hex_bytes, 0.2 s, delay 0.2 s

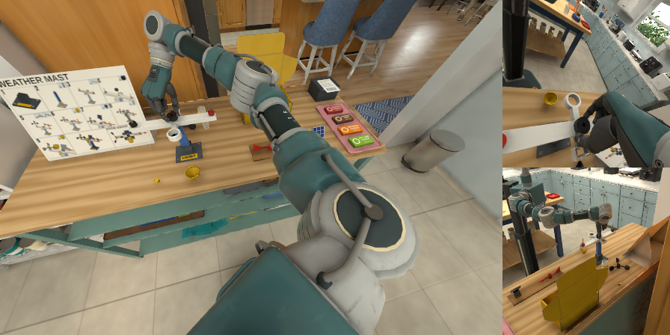R -270 368 463, 0 100 -3, -40 -3 -92, 19, tips 15 23 125, 15 69 126, 7 43 74, -10 40 66, -22 39 59. Base. Head -44 56. Camera 567, 0 83 56, 100 0 0

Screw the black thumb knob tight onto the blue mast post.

800800800800800800FFF82691F79B8346E978D8018007D88017FE7DC80A8007E5800800800800800
